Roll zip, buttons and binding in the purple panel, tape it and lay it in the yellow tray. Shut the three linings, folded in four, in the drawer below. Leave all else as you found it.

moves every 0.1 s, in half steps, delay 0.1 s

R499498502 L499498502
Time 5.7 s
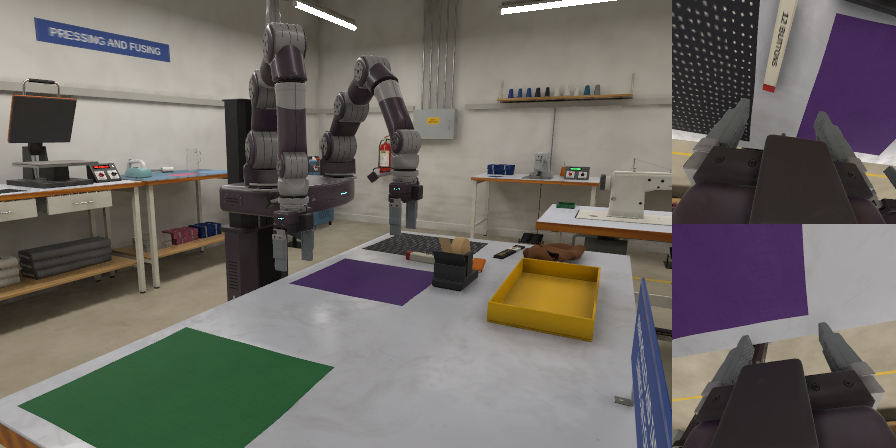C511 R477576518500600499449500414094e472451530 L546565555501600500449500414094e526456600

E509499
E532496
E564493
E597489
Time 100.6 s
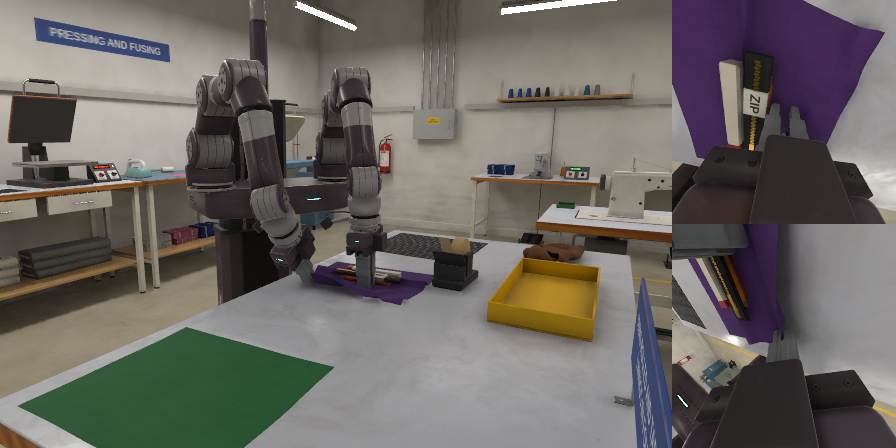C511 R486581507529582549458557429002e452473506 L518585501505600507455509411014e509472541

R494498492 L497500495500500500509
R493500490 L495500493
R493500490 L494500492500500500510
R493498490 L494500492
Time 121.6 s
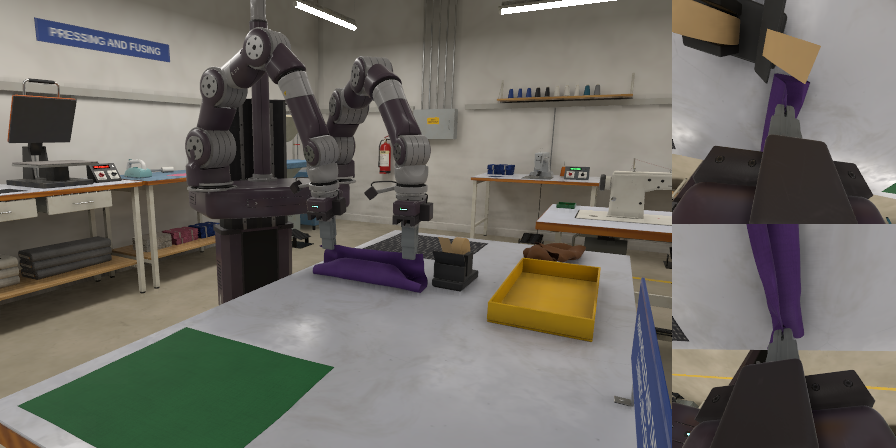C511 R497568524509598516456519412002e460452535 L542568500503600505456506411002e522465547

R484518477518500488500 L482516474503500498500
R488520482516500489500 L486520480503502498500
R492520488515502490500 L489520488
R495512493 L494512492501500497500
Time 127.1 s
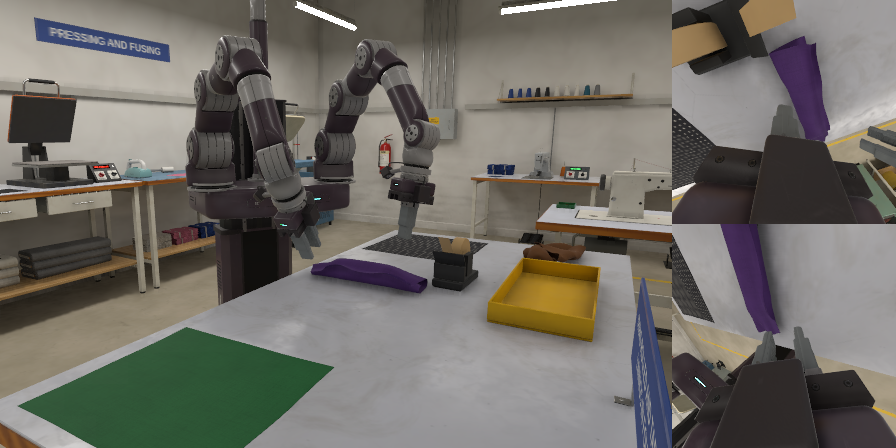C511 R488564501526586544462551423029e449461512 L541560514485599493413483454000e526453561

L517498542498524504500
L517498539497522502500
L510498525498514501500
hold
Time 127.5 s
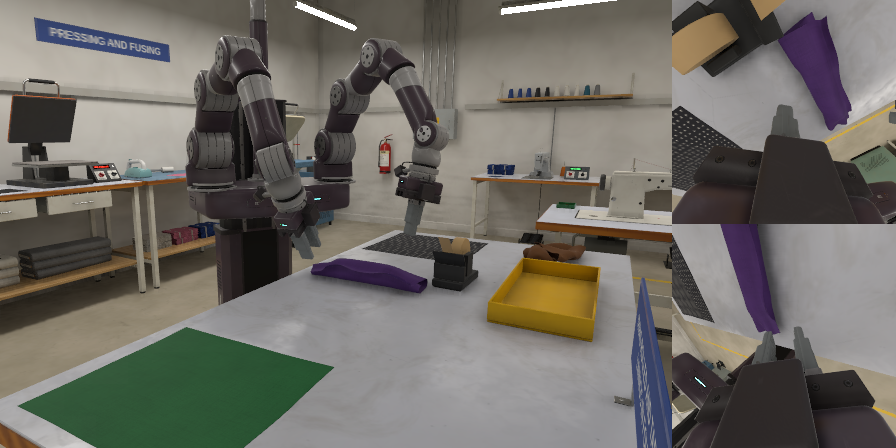C511 R488564501526586544462551423029e449461512 L545559523480598494406479472000e530452566

R498500501
hold
hold
B501495506
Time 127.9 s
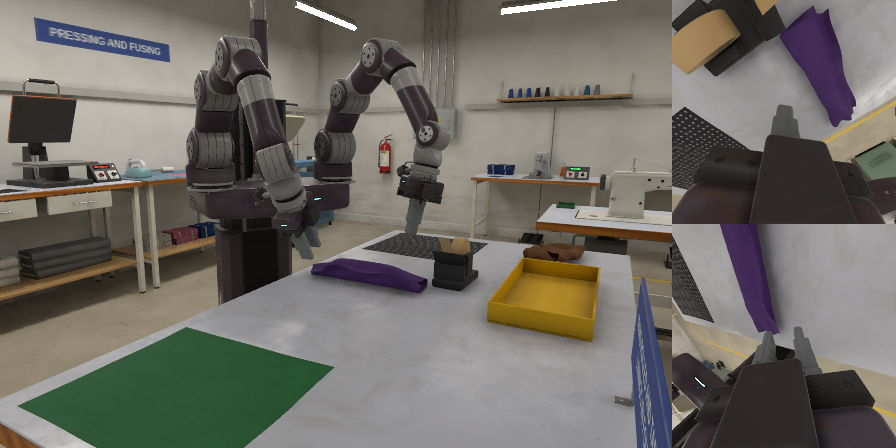C511 R488564501526586544462551423029e449461512 L546559523480598494406479474000e530452566

B503487516
B505478528
B507470539
B510462549
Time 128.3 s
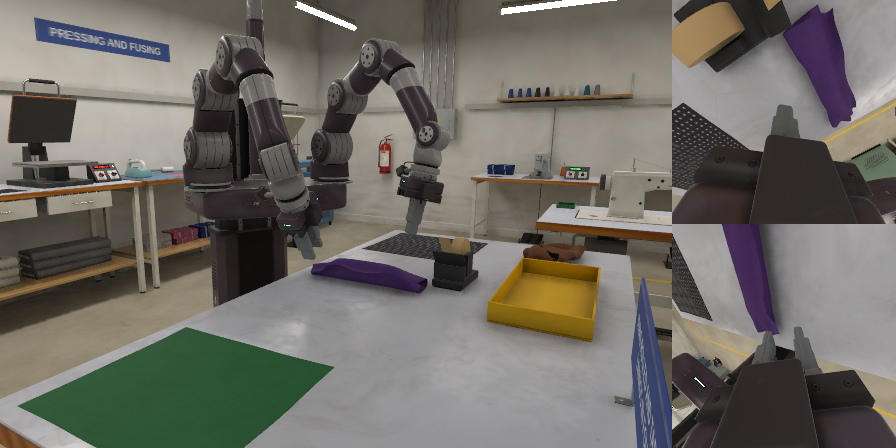C511 R489564500524586545466551421029e449461509 L546560525480598493407479469000e527452566

B512456557
B514451564
B515446571
B517443575
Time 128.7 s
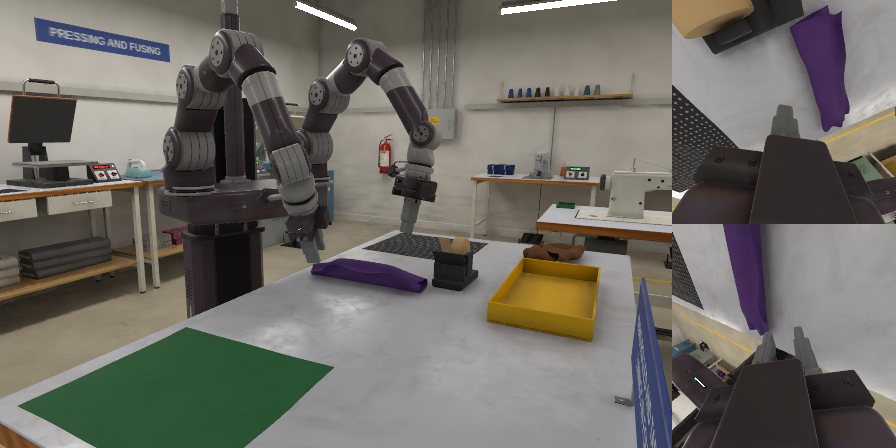C511 R492564493516586549480551416029e451461495 L543559527482598490414479454000e519452565

B517441577
B517441577
B517442576
B516444574
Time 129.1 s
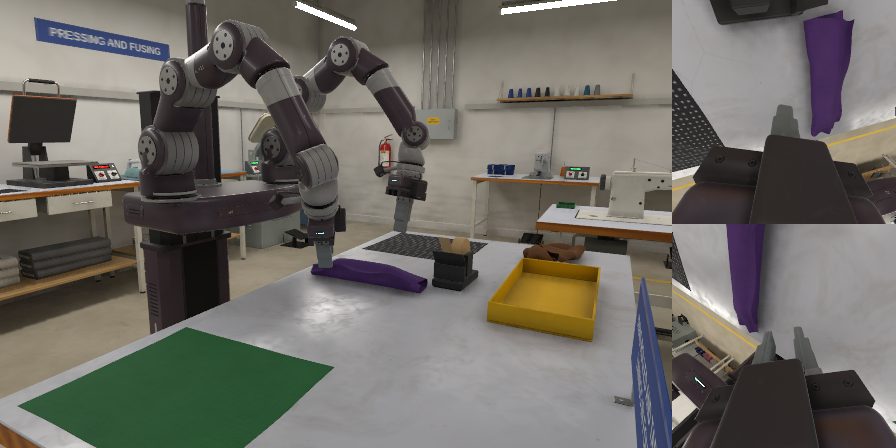C511 R497564485505586551500551414029e458461478 L540559530485598486427479435000e507452562

B515448568
B513452561
B511458554
B509466545
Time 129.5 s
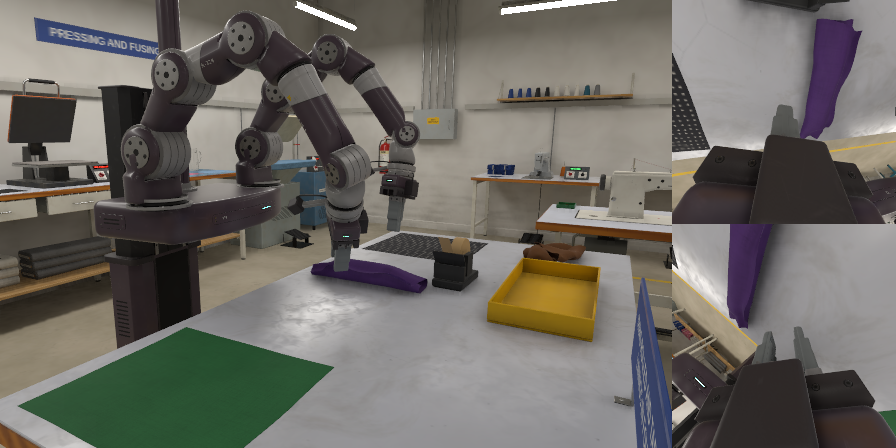C511 R504564479494586551518551416029e467461464 L536559532488598483442479421000e498452556

B507474534
B504482523
B502491512
hold
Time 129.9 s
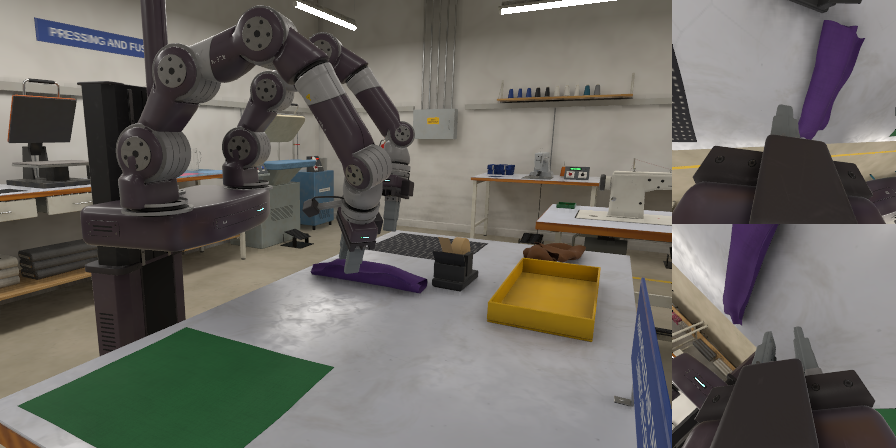C511 R508564477488586550527551419029e473461458 L534559533490598482451479415000e493452553

hold
hold
hold
hold
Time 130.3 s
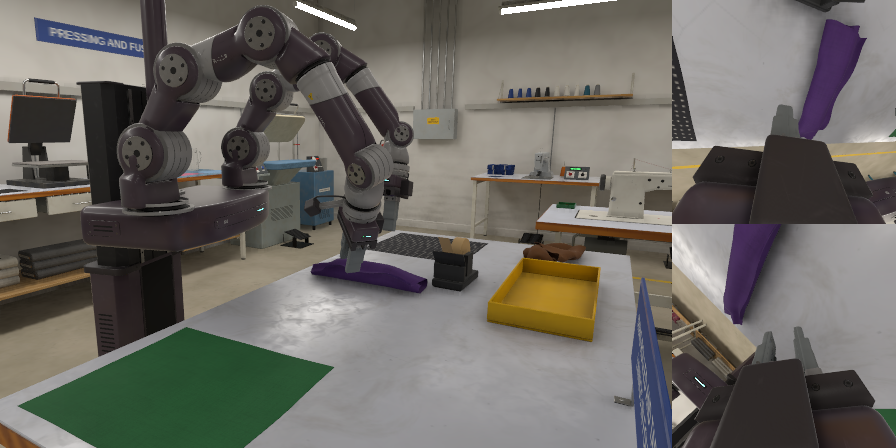C511 R508564477488586550527551419029e473461457 L534559533490598482452479415000e493452552

E497500
E480500
E456500
E437500
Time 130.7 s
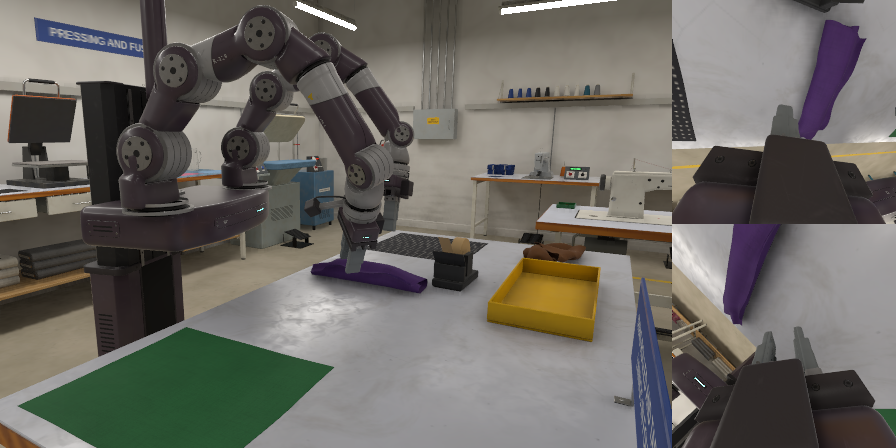C511 R509564477488586550527551419029e473461457 L534559533490598482452479415000e493452552

E437500
E457500
hold
hold
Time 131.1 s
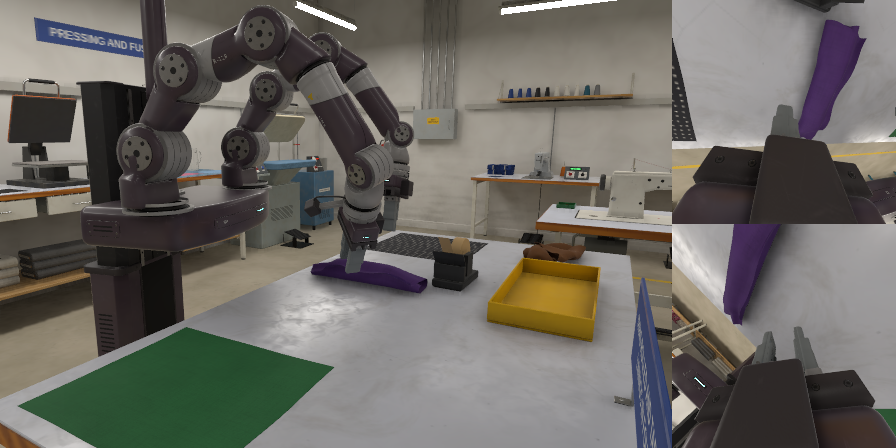C511 R509564477488586550527551419029e473461457 L534559533490598482452479415000e493452552

hold
hold
hold
hold
R516486500500510500500
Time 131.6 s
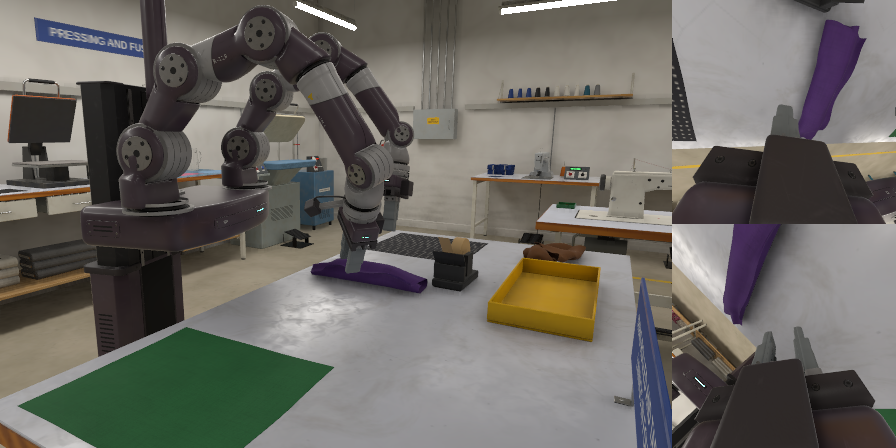C511 R509564477488586550527551419029e473461457 L534559533490598482452479415000e493452552

R536472500500520500500
R544468499502524502500
R546468500502526502500
R550466500500528500500
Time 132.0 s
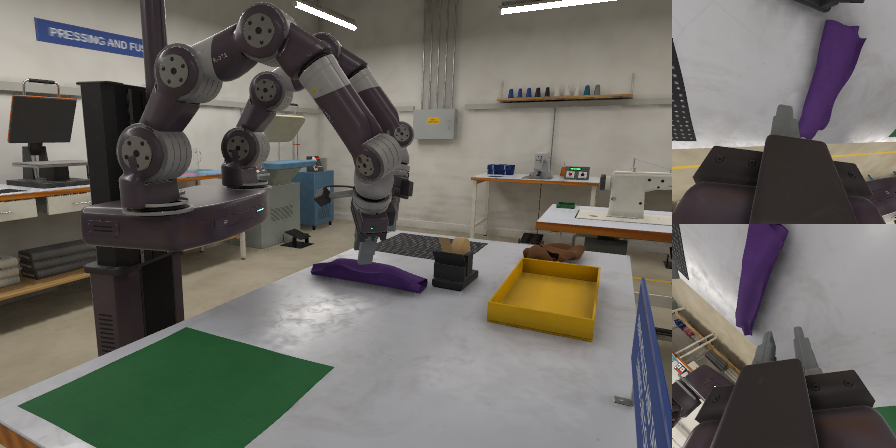C511 R516559477494585552515552416029e473460457 L534559533490598482452479415000e493452552

R553464502500528500500
R557466503502530500500
R561470507502532502500
R564476510502532502500
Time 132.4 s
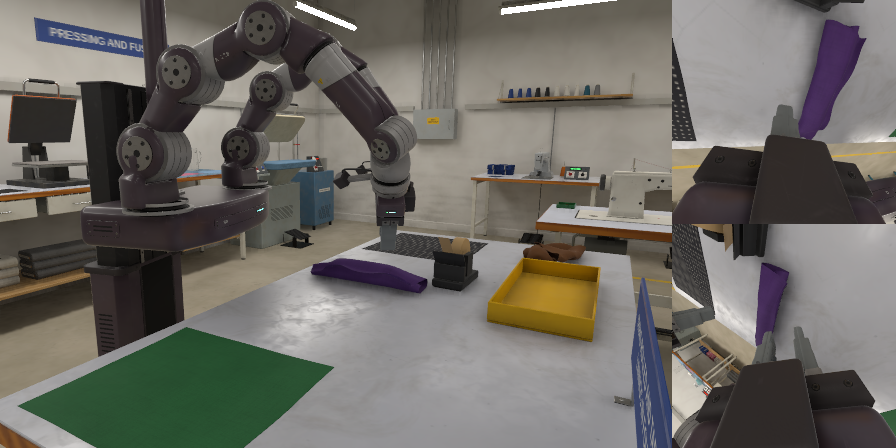C511 R529552477505585552495553415029e473459458 L534559533490598482452479415000e493452552

R564482514502530500500
R562488517500530500500
R561492519500530500500
R557496521502528500500
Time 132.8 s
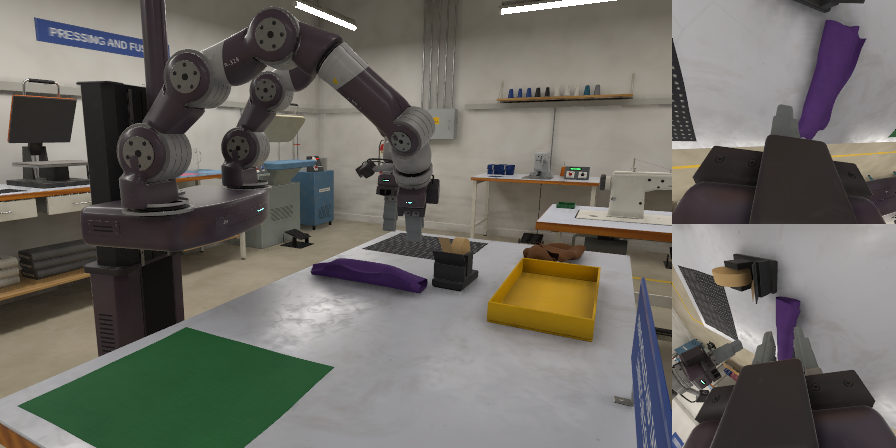C511 R543548480516585550475553419029e476461460 L534559533490598482452479415000e493452552

R553498520502526498500
R551498518500526498500
R544498517500522500500
R525498509500514500500
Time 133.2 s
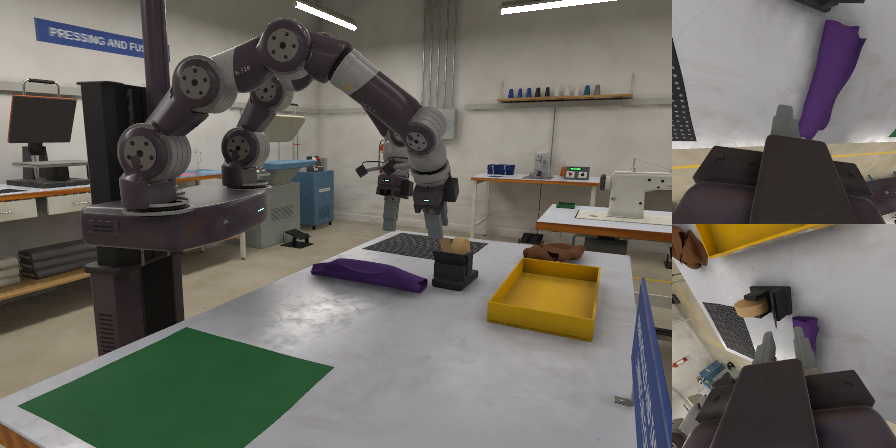C511 R555548485525585547460553426029e480464463 L534559533490598482452479415000e493452552

R506498503
hold
hold
hold
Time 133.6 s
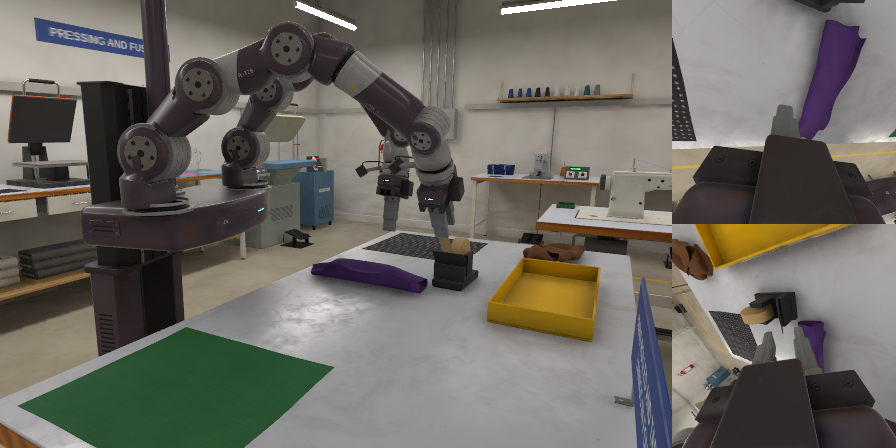C511 R558548486527585546456553428029e481466464 L534559533490598482452479415000e493452552

hold
R498500498
hold
R498498498
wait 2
R499510510504500498493
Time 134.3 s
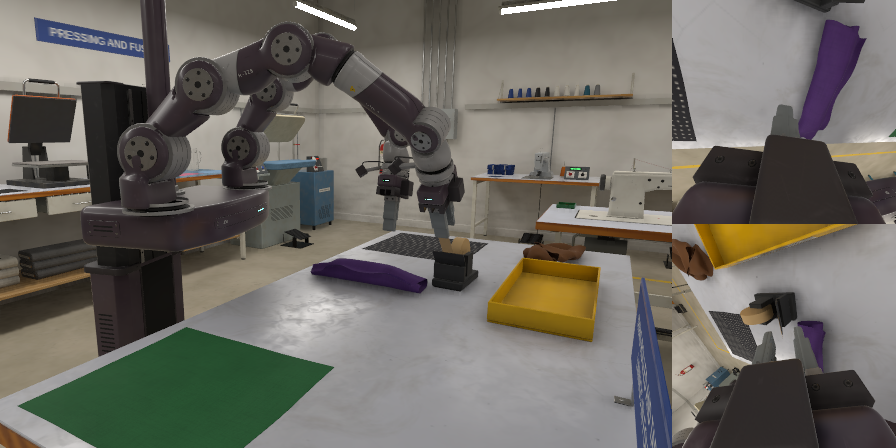C511 R558548485527584546457554428029e481466464 L534559533490598482452479415000e493452552

R502522520505500495500
R505528524505500495500
R507526525507500495500
R507528523508500497500
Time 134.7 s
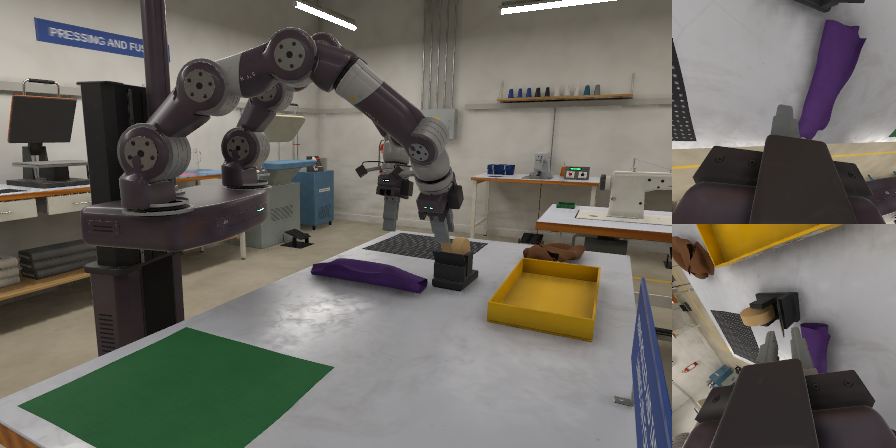C511 R559552489529582549458557429022e483468465 L534559533490598482452479415000e493452552

R507526521506500497500
R503514512504500498500
R500502504
hold
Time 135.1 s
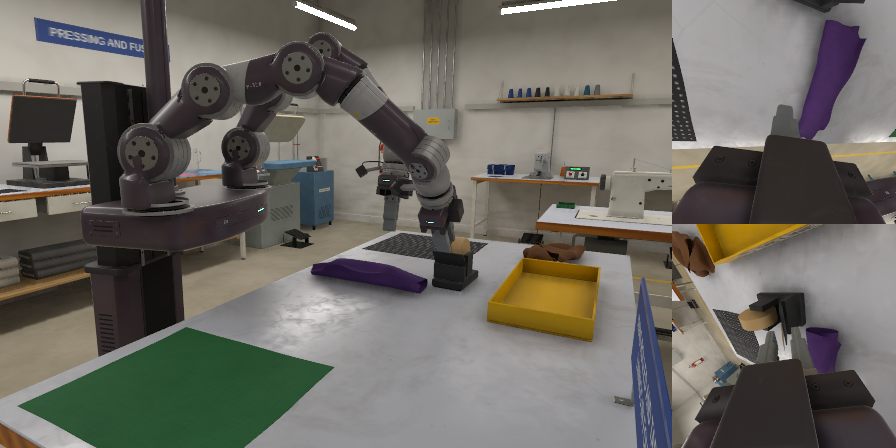C511 R561558493531580552459560432022e485473466 L534560533490598482452479415000e493452552

hold
hold
hold
R500498500500500498492
R502498502500500498478
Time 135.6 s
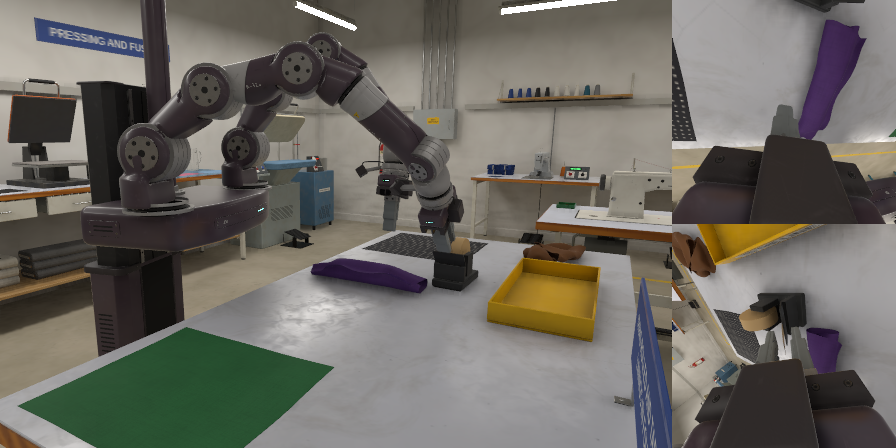C511 R561558493531579552459561432022e485473466 L534559533490598482452479415000e493452552

R500498502500500500500
hold
hold
hold
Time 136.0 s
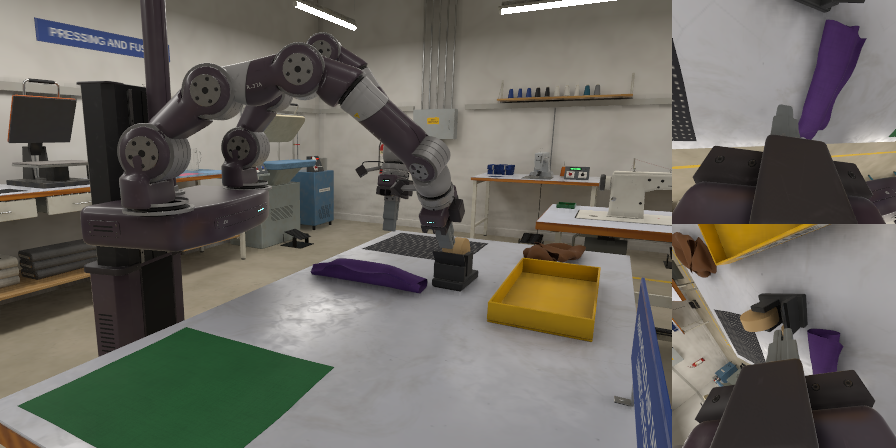C511 R561558493531579552459561432002e485473466 L534559533490598482452479415000e493452552

R500496504
R503494508
R505492511
R506488515
R508486517
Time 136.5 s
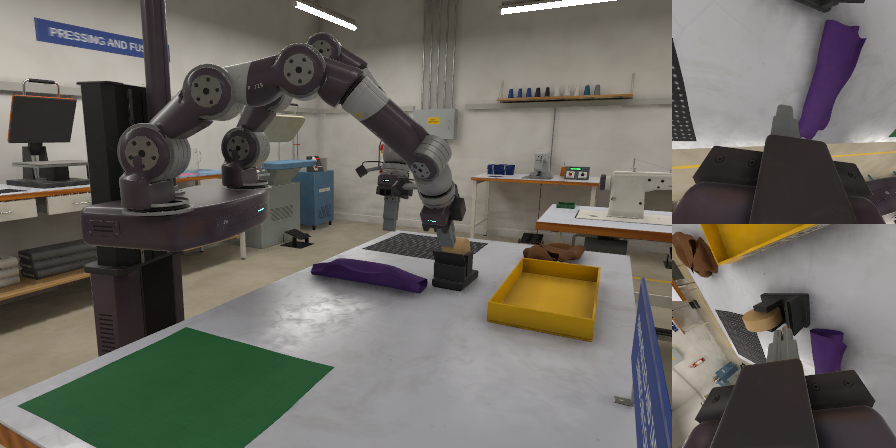C511 R562557495531579552459561432002e486474467 L534559533490598482452479415000e493452552

R508486517
R508482517
R508476515
R505472511
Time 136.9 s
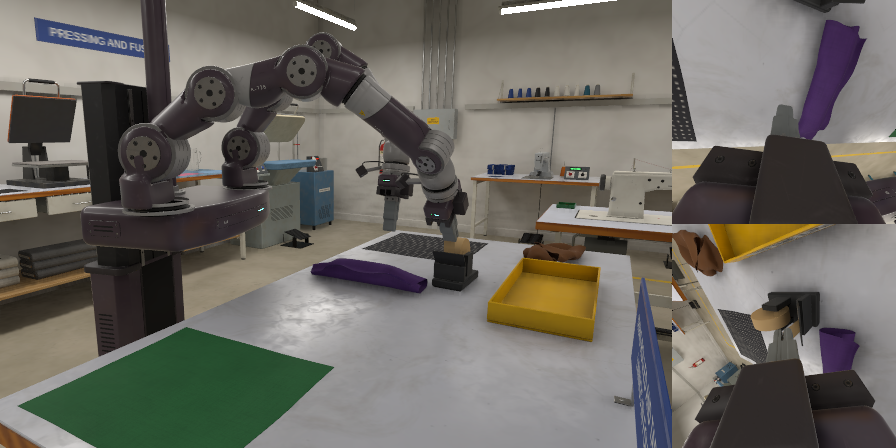C511 R564554499531580552459561432002e486474469 L534560533490598482452479415000e493452552

R503474510
R500482504
hold
R498500498
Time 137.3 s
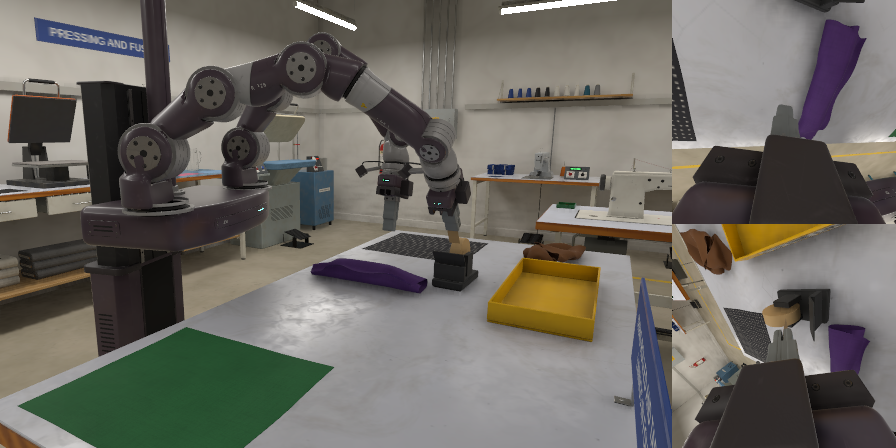C511 R566549501531579552459561432002e486472470 L534559533490598482452479415000e493452552

hold
hold
R496498500
hold
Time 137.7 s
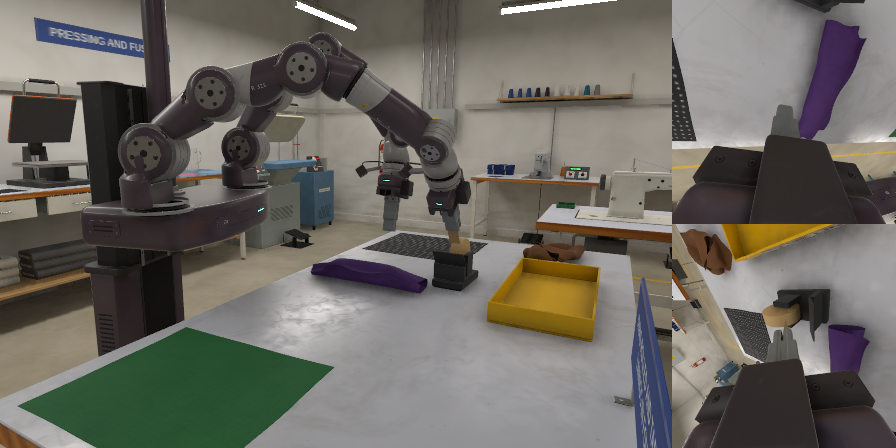C511 R566550501531579552459561432002e486472470 L534560533490598482452479415000e493452552

R486496498
R463492492504500498500
R442486491505498495500
R430488490508498497500
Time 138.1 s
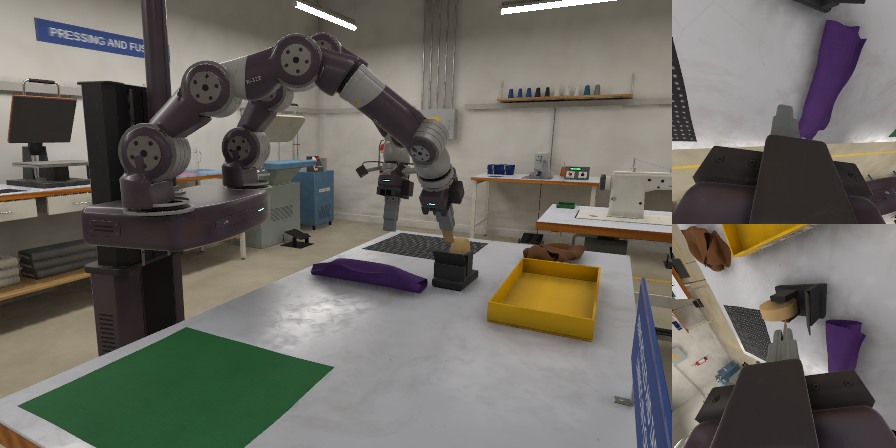C511 R561549500533578553460563433002e483469470 L534560533490598482452479415000e493452552

R427494493508498497500
R425502495508498497500
R421508500508498497500 L495502495
R420514502508498497500 L488506483
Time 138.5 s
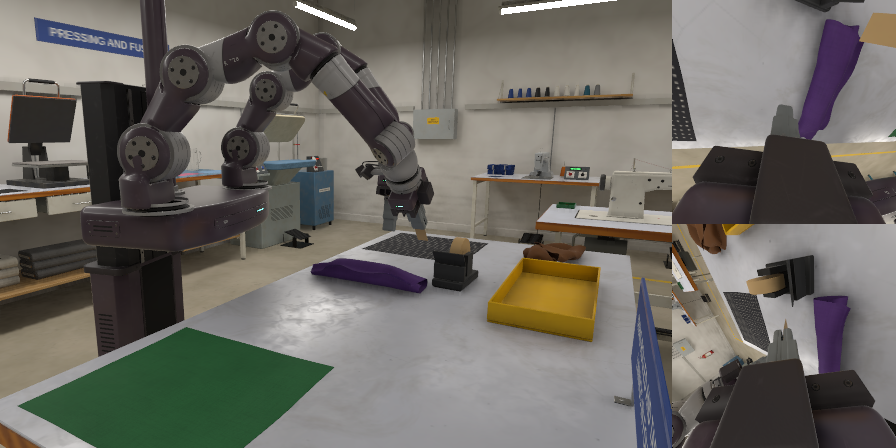C511 R545549499534574558463567436002e475460468 L534560533490598482452479415000e493452552

R420518504509496495500 L478510472
R422520504509496495500 L476512467502498500500
R426522505508498497500 L476512467
R431526508508498497500e487504495 L476512467
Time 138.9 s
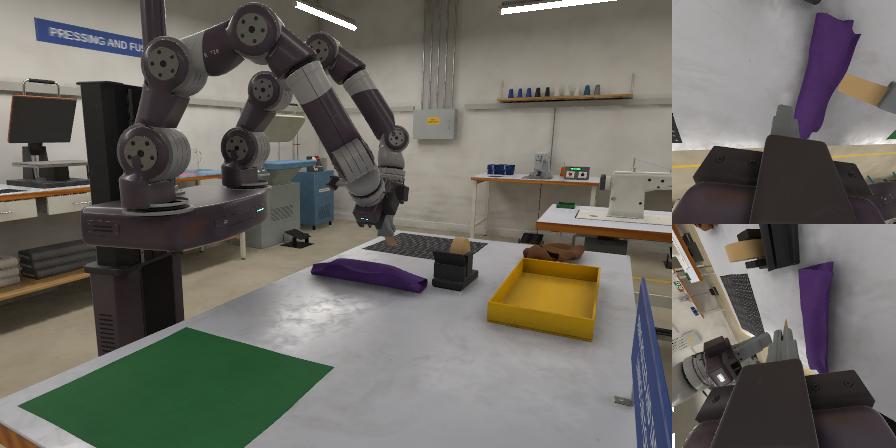C511 R528553499536569563466572440002e467458466 L530562527490598483452480414000e492452549

R441532511508498497500e498512496 L476512467502500500500
R451538514506498497500e506520499 L478512470
R465532512506498497500e504524502 L483508478e499504490
R483516508504500498500e504514500 L491502489
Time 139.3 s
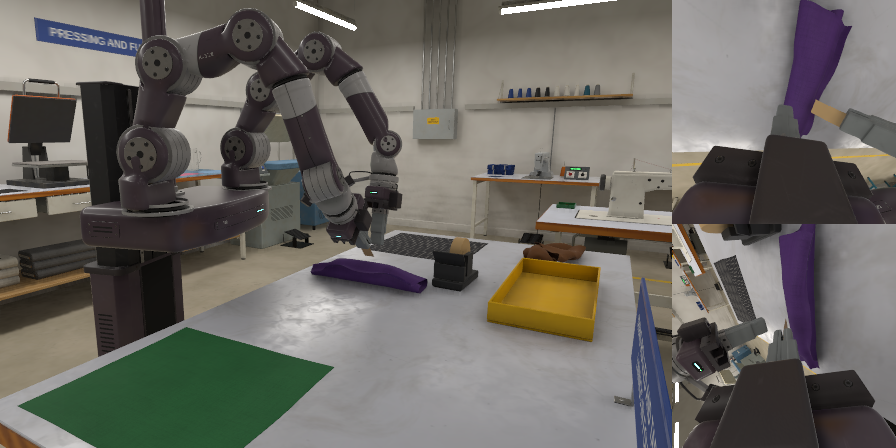C511 R516561502536565566468576443002e465460466 L525565520490598484452481414000e491453544

Re504504500
hold
hold
hold
hold
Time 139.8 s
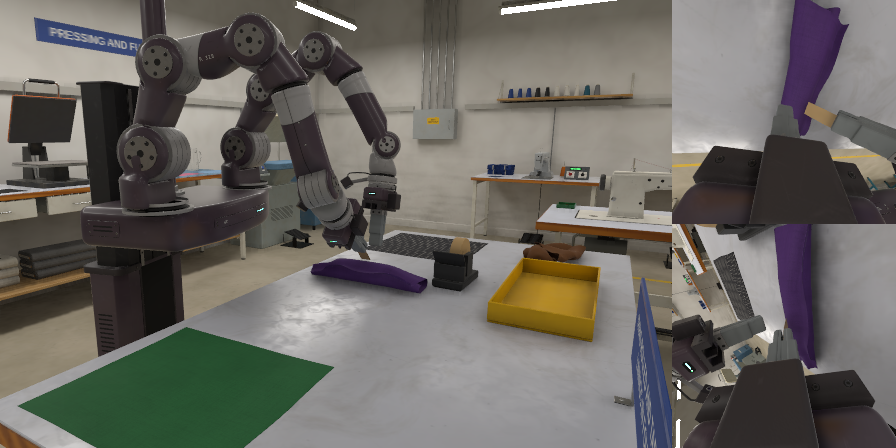C511 R515562502537564567469577444002e466462466 L525566519490598484452481414000e491453543

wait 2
R501506506
R503516512
R503518510
R500516504 L498500498
